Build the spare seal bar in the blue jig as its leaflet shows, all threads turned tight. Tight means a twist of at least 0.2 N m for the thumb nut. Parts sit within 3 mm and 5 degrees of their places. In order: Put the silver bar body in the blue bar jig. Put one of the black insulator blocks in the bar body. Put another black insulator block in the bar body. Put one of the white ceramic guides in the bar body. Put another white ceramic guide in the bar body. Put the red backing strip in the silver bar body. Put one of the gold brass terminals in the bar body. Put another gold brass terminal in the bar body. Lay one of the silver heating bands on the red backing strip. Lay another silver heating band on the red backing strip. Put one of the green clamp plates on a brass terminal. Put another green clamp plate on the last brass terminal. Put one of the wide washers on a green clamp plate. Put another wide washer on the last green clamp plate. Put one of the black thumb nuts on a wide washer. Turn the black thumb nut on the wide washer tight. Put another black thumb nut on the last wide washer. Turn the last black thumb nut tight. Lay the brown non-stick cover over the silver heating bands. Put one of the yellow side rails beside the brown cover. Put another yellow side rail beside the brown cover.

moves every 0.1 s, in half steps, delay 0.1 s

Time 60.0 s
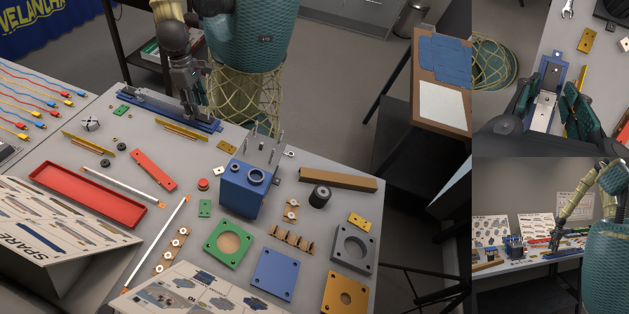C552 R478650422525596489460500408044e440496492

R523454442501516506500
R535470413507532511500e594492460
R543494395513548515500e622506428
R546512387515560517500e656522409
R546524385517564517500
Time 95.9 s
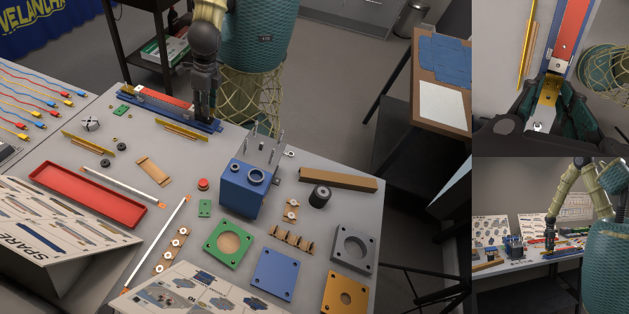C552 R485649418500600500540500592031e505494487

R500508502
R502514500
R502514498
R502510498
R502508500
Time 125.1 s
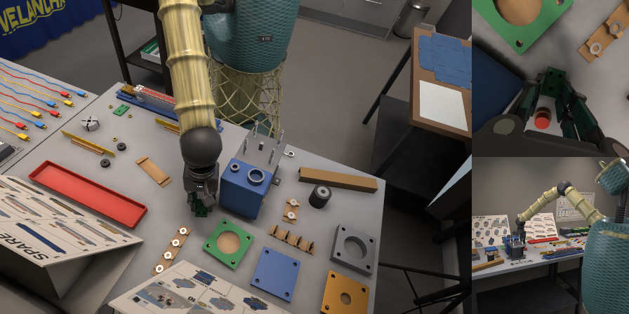C552 R488665341500600500400500500031e466534434

R500444528500516500500
R501428558500536500500
R501432586500558500500e522418572
R498442600500574500500
R497452604502584500500
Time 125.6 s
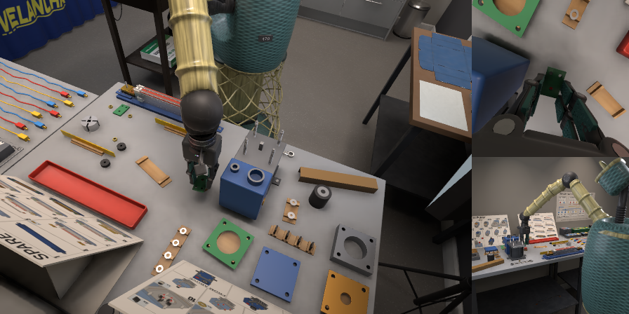C552 R488651356500600499406500534031e469520446

R499460604502588500500
R499468602502590500500
R497474602502592500500
R497480604502592500500
R499486608502590500500
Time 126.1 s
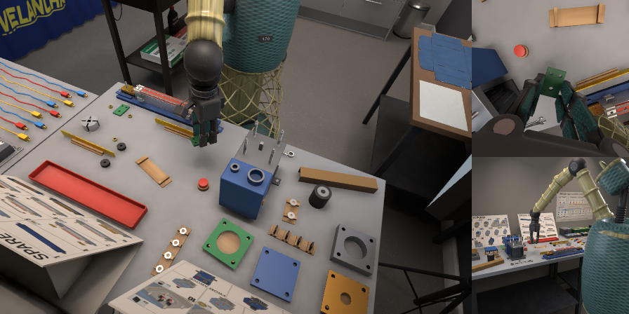C552 R487642384500600499462501593031e487502469

R500492614502586500500
R503504613502578500500e571478568
R503518605502566500500e558486553
R504532577502546500500e540498525
R504540547502526500500e520506498
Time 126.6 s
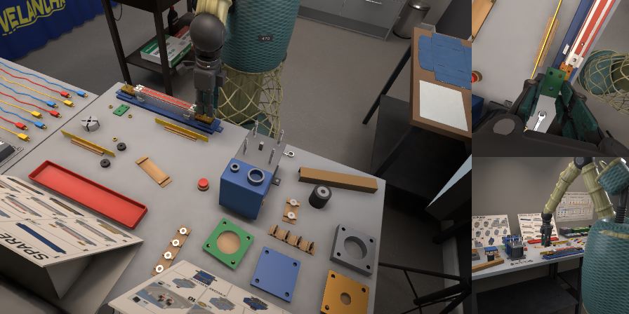C552 R488643413500600499532501595031e506494488

R504528520502512500500e509506491
R501510506
hold
hold
hold
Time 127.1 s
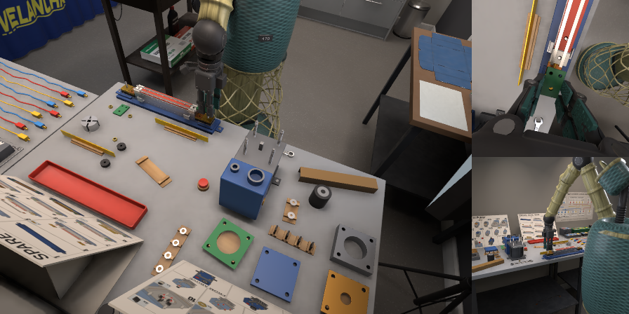C552 R488648417500600500540500592031e509495488

R502504498
R504508500
R502508500
R500506500
R498506500
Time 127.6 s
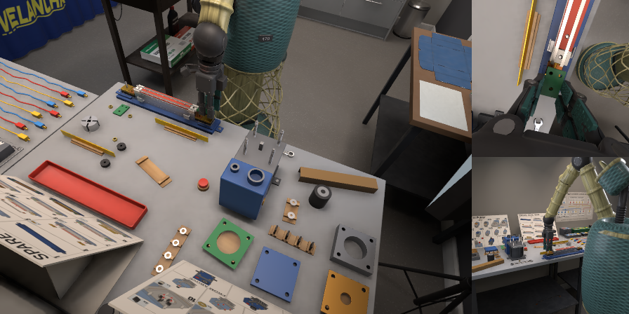C552 R489649417500600500540500592031e509496487

R498506500
R500508500
R502510500
R504510500
R502510500
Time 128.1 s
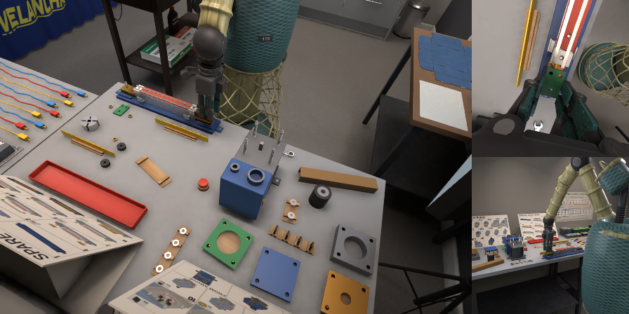C552 R488652417500600500540500592031e508496485

R502510500
R502510500
R500510500
R500510502
R500508502
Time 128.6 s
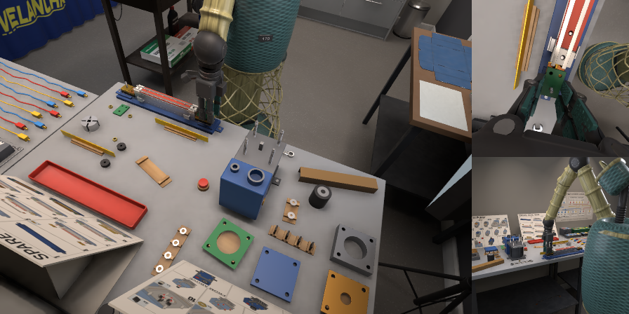C552 R489654417500600500540500592031e508498482

R500506500
hold
hold
R500500500
hold
hold
hold
R500500500500500500513
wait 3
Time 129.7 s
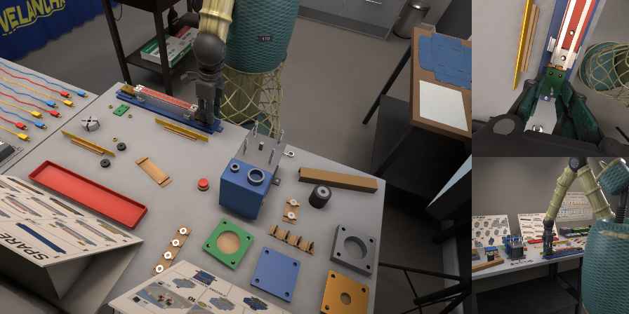C552 R488655417500600500540500592031e507498481

hold
hold
R502498502
R502490502
R494476501500500500494
R469452505
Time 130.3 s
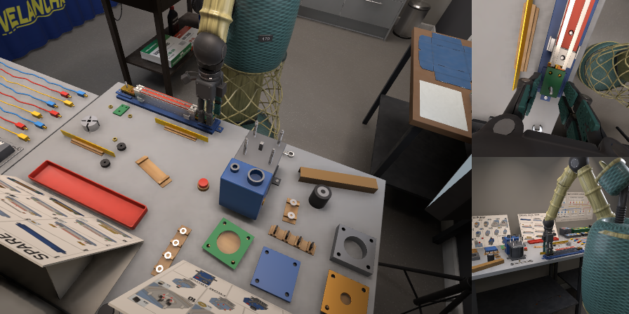C552 R489655417500600500540500592044e508498482

R439440509500492500500
R406448516500470500500
R384468520500448500500
R372484519500430500500
R372494519502418502500e348488519
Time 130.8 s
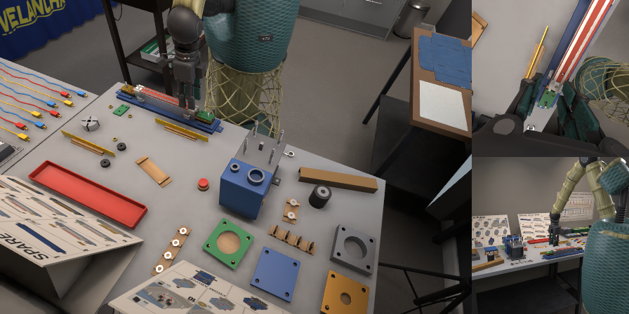C552 R473643420500600500525500597038e492490491

R372502521502410502500e342500521
R372512521500406502500e341510525
R374522521500406502500e345520527
R378530520500412502500e358530522
R384542518500422502500e383536508
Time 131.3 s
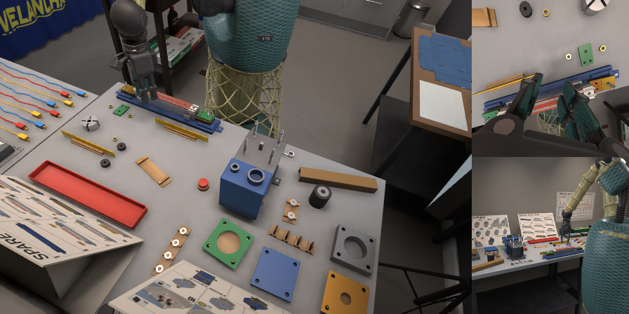C552 R434644426501600500440501580038e447491499

R398552518500436502500e419536489
R431558512500456504500e463530465
R459550507500476504500e485522459
R484528503
R496506502500498502500
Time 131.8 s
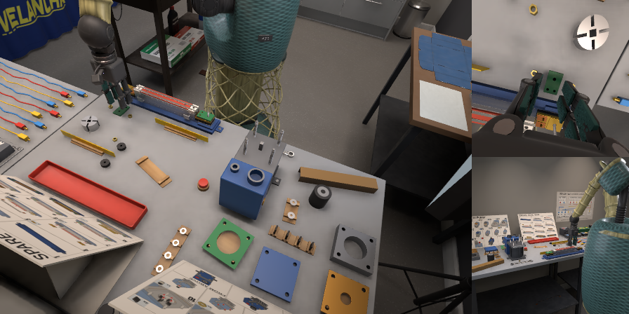C552 R412658430501600500409501541038e426500496

R500498502
hold
R500502498
R500506498
R502508500500498500500
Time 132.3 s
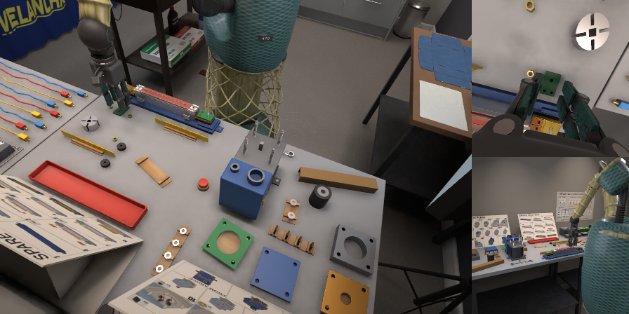C552 R411659430500600500408500540038e426500495

R502510500
R500510500
R500510500
R502512502
R502512502
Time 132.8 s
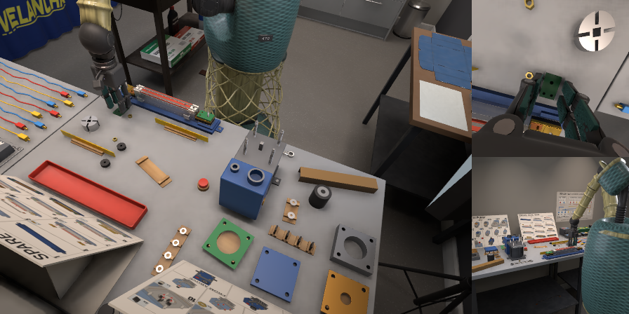C552 R411662430500600500408500539038e425502492

R500510500
R500510500
R502510500
R502508500
hold
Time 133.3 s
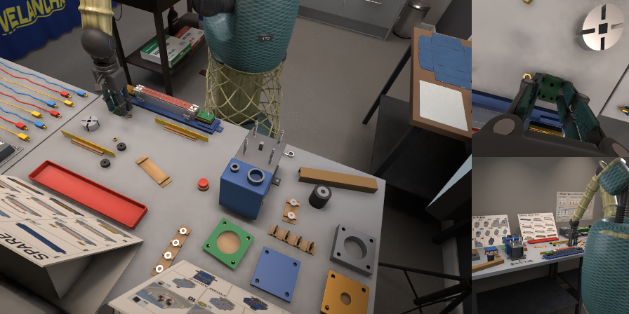C552 R411665430500600500408500539038e425503489

hold
hold
R500500500500500500462
hold
hold
hold
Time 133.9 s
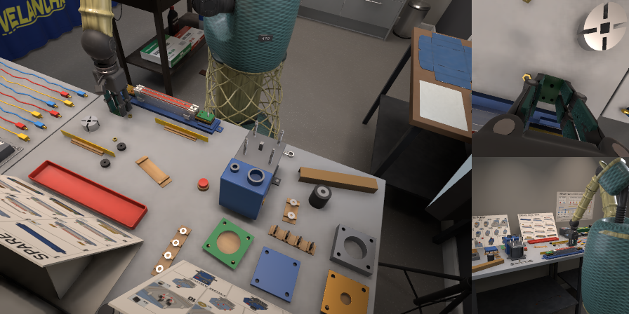C552 R411665430500600500408500539031e424504489

hold
hold
R502470502500512502500
R502444504500528502500
R505432510500552500500
R505436512500574500500
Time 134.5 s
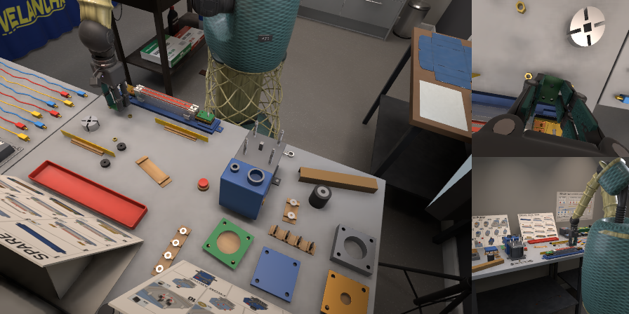C552 R411658431500600500415500553031e429500492

R505448516500584500500e575468516
R506456521500584500500
R506462529500584500500
R509470537500584500500
R512484545500584500500
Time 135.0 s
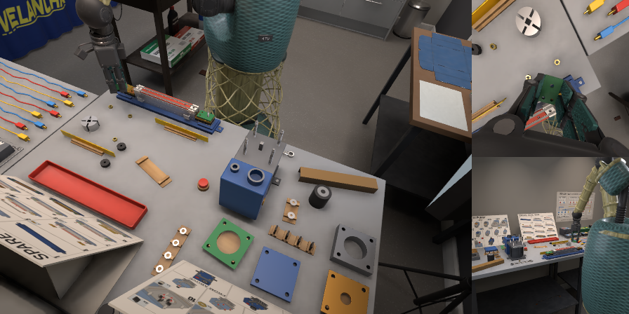C552 R412645437499600500478500598031e450491497

R512498551500582500500
R512514549500568500500
R511526541500548500500
R506520525502524500500
R501508508502508500500
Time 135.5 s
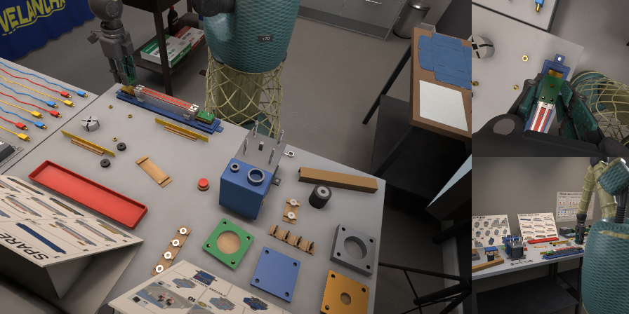C552 R415647449500600500539501592031e465489494

hold
hold
hold
R500502500
R500506500
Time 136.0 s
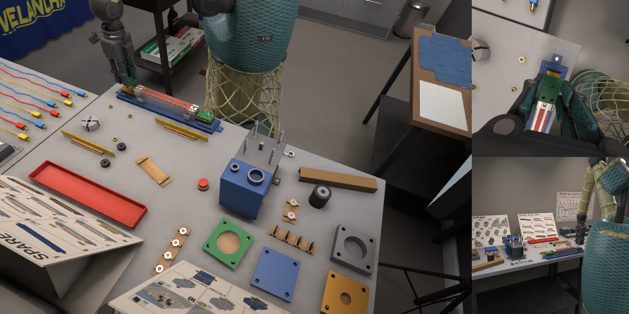C552 R415648449499600500540500592031e466490493

R500508500
R500508500
R498506502
R498506502
R500508500
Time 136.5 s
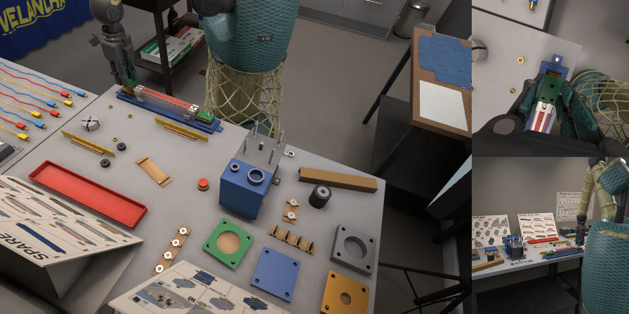C552 R415650449499600500540500592031e464491491

R500514500
R500518500
R500512500
R500508500498500500500
R498510500
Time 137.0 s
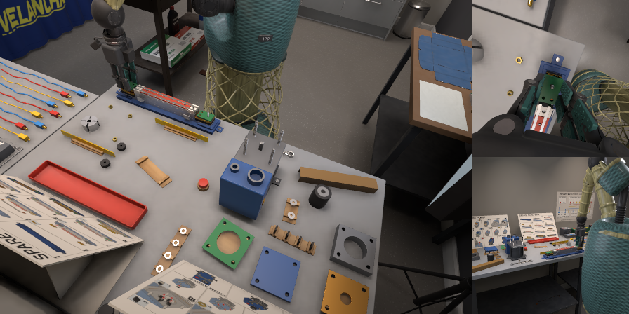C552 R415653449499600500540500592031e462492489

R498510500
R500510500
R500508500
R500504500
R500502500
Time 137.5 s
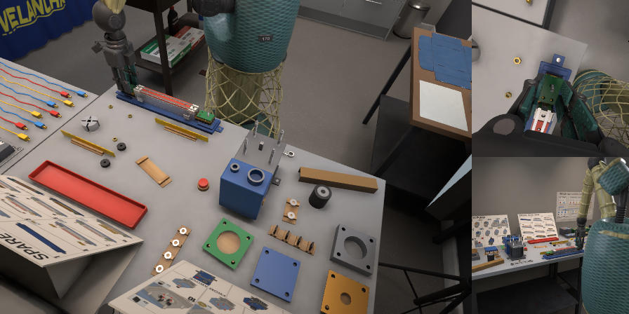C552 R415655449500600500540500592031e459493488

hold
hold
hold
R500500500
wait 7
R500500500500500500512
hold
hold
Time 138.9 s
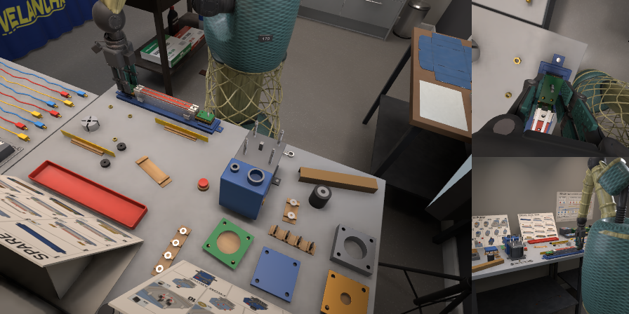C552 R415655449500600500540500592036e459493488

hold
R502496500
R502490500
R506478499500500500485
R523452490
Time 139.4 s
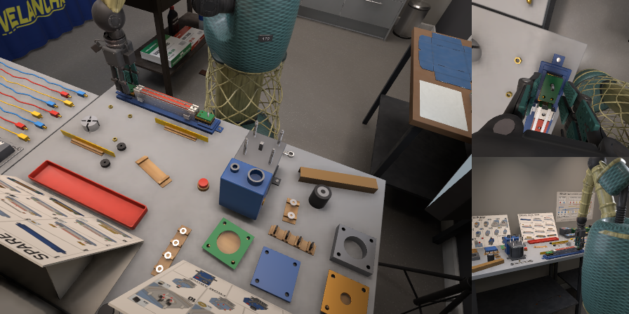C552 R415654449500600500540500592044e460492489

R546432480
R573428466
R590434453
R595442446
R597448444
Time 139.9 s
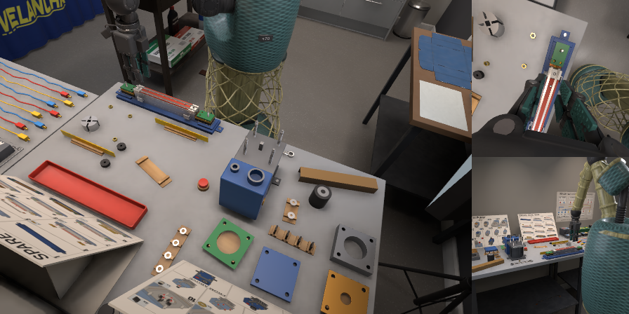C552 R432637440499600500540501592029e483488497

R597450442500498498500
R598454438e571506518
R598456434500498498500e563508513
R598460432500496498500
R598462432
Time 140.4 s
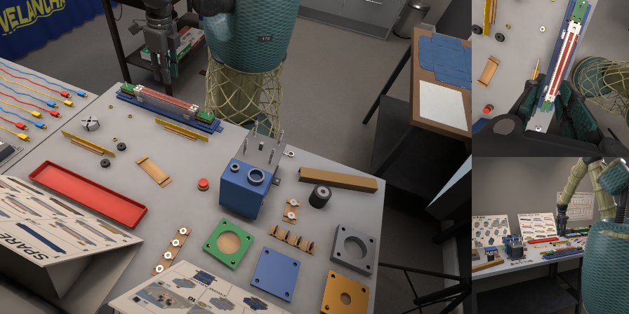C552 R458624424499600500538500592029e507489502

R596464430e542512500
R595466426498496498500e510504497
R593468426e497502490
R593470424500496498500e490502481
R595472420e500510472
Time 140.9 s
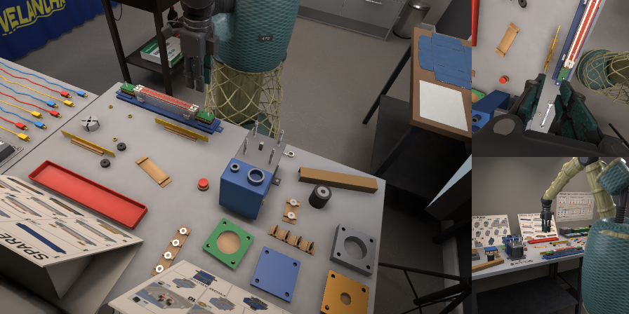C552 R484614404499600500536500593029e517492501

R593476418498498498500e491510463
R593480418498496498500e492514457
R589484415e482516448
R590490413498496498500e489524439
R588494411e506532434
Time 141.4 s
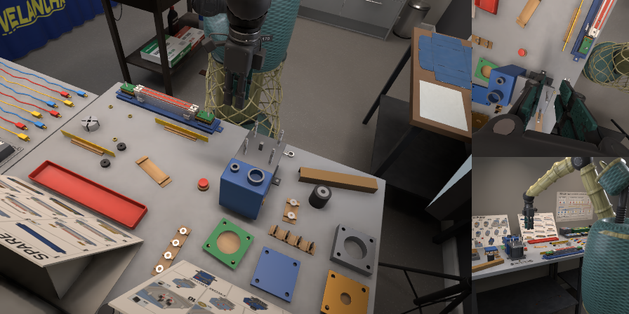C552 R509608382499600500533500594029e517496490

R588502411500498498500e496536427
R588512411500496498500e499542422
R582522409498496498500e517554421
R580536410e529564420
R577550414498498498500
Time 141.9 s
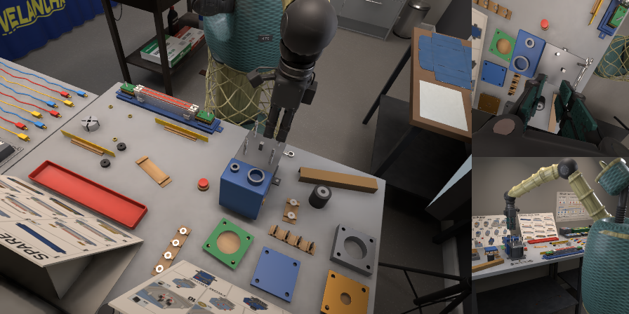C552 R533610357499600501530499595029e519508470

R567566419
R556582426498498500500
R547598438498496500500
R538608451
R525612464
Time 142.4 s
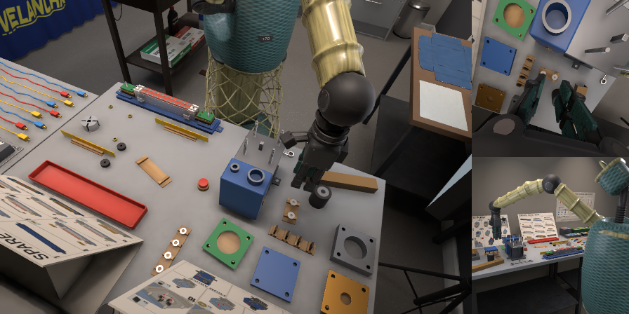C552 R549631338499600501528499596029e527529449

R516608475
R509590485
R505566492
R502532496
R500510500
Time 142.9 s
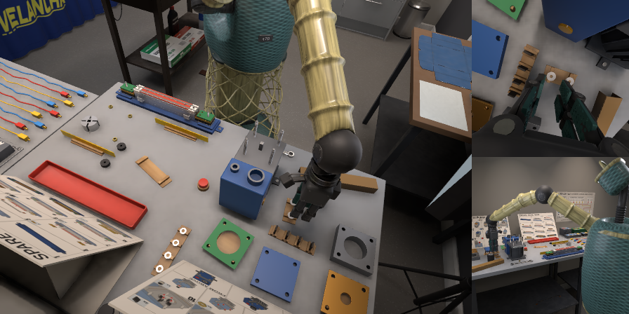C552 R553655333499600501528499596029e531545439

hold
hold
hold
R498504500
R496508500
R496510498
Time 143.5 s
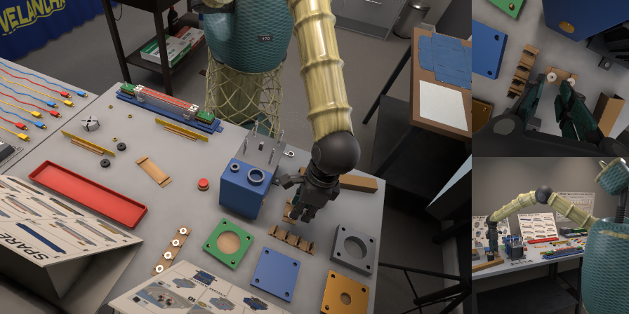C552 R553655333500600500528500596029e531546439

R498512498
R500512500
R502510502
R500510502
R500512500
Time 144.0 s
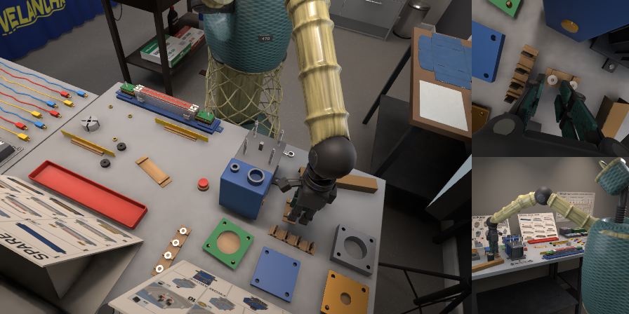C552 R552658333500600500528500596029e531547438

R500512500
R500510500
R500510502
R500510502
R500510500
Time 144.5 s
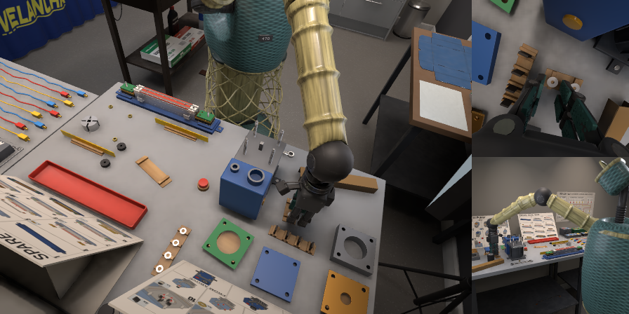C552 R552661333500600500528500596029e531549437

R500506500
R500502500
hold
hold
R502500500500500500471
hold
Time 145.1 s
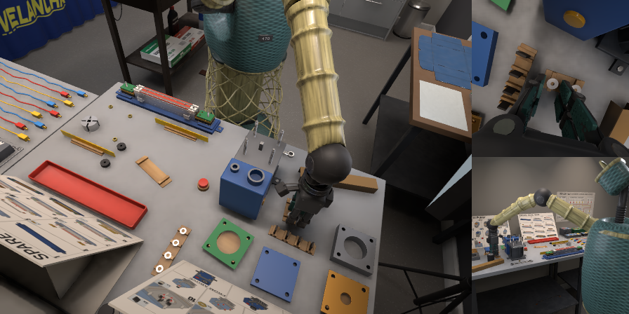C552 R552663333500600500528500596029e531549437

hold
hold
hold
hold
R500476500
R498448502
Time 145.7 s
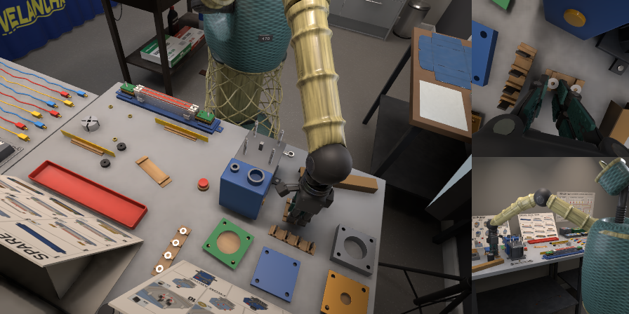C552 R552663333500600500528500596018e531549437

R495424510
R493414517
R488400523e463432531
R481390531e453424536
R473388540500502500500e464422549
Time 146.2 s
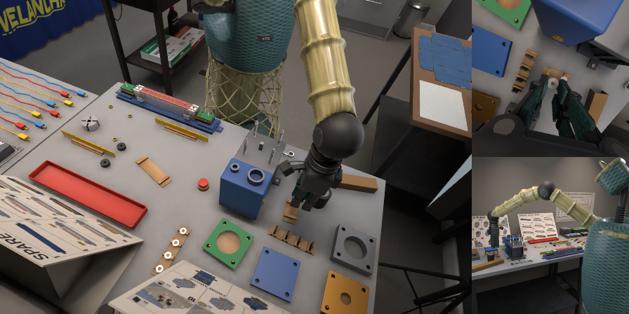C552 R551643336500600500528501596018e527537443

R470394550502504500500e475424560
R465402559502504500500
R454412568
R443428579502504500500
R438446589
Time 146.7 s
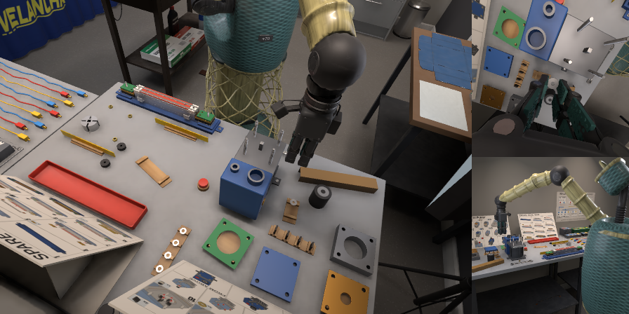C552 R542615350500600499530501595018e520515461

R434470595502504500500
R430490594502504502500
R426508594502506502500e468454570
R426522594
R426538590502504500500
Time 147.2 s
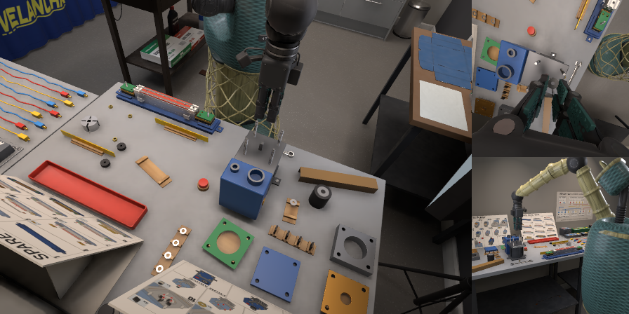C552 R525608373500600499533501594018e511498483

R428548586502504500500
R433558583502504502500
R435564579502504502500
R440572573502504500500
R442578567502504500500
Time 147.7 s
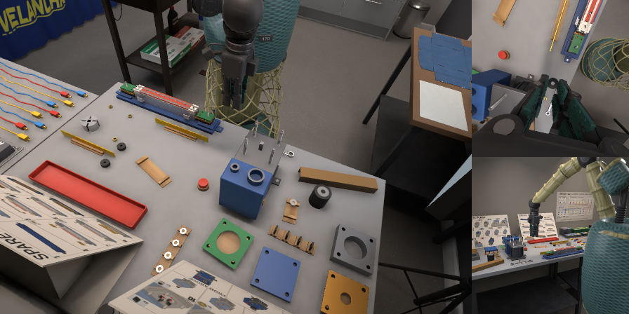C552 R505623399500600499538500593018e504492494

R449584562
R459582555500502502500
R470572542
R482556529
R491530513
